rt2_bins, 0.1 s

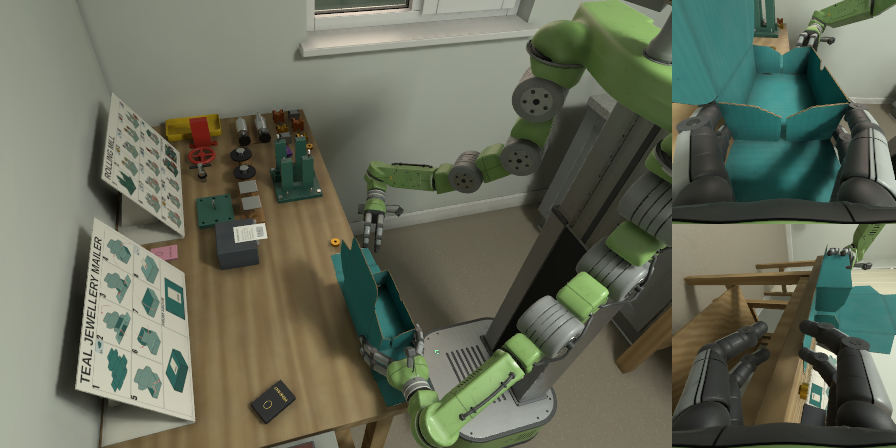R 438 -248 845, 35 88 -33, 12 31 94, 34, tips 18 -25 147, 18 25 147, -18 25 146, -18 -25 147. L 509 96 896, -1 -96 -29, -100 1 0, 121, tips 19 68 148, 18 -69 147, -18 -70 147, -18 69 148. Base. Camera 822 594 1893, -21 -66 -72, -96 26 4

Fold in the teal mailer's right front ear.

0 128 128 128 128 128 128 187 128 128 128 128 128 128 128 128 128 128 128 128 128 128 128 128 128 128 42 128 132 128 128 122 128 128 123 129 128 133 129 128 128 128
